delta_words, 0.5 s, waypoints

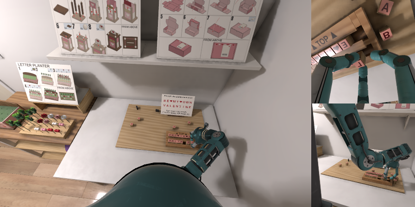R 258 777 312, -12 99 5, 42 10 -90, 25, tips 0 -18 152, 22 13 152, -17 10 153. Base. Camera 844, 0 76 64, 100 0 0

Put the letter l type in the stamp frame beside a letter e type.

R left 1 down 7 away 1 tipnear 4 tipleft 1 close 15t500506498i500500500m507496497 B500500500
